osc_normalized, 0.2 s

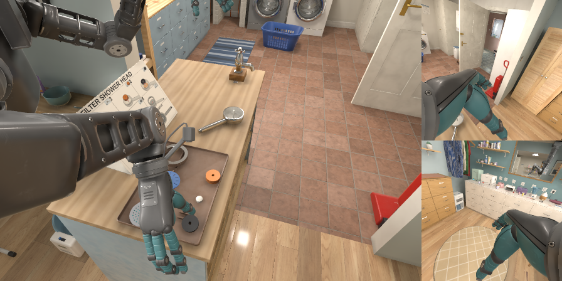R 313 -454 314, 32 -24 -92, -50 -86 5, 96, tips 15 -12 123, 21 106 124, 4 106 125, -13 107 122. L 572 5 569, 18 -69 -70, -96 -26 1, 96, tips 15 12 123, 21 -106 124, 4 -106 125, -13 -107 122. Base. Camera 267 -678 784, 29 66 -69, 92 -40 0

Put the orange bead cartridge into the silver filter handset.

[0.000, 0.000, 0.000, 0.000, 0.000, 0.000, -1.00, 0.000, 0.000, 0.000, 0.000, 0.000, 0.000, 0.000, 0.000, 0.000, 0.000, 0.000, 0.000, 0.000, 0.000, 0.000, 0.000, 0.000, 0.000, -1.00, 0.000, 0.000, 0.000, 0.000, 0.000, 0.000, 0.000, 0.000, 0.000, 0.000, 0.000, 0.000, 0.045, 0.049, -0.177]
